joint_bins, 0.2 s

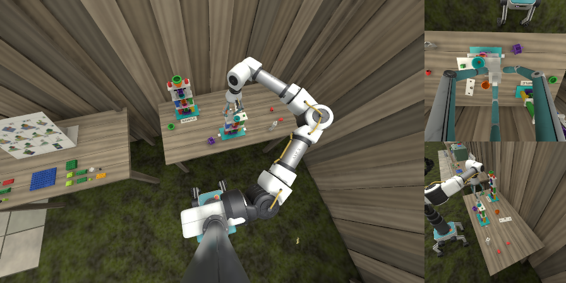R joints 122 50 -109 89 -73 92 155, 561 -238 318, 0 1 -100, 47 88 1, 42, tips 0 -27 199, 24 14 199, -24 14 199. Torso joints 283. Base. Camera 113 -21 1082, 35 -8 -93, -23 -97 0

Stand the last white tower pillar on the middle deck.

133 127 131 124 131 136 127 61 128 128 128 128 128 128 128 128 128 128 128 128 128
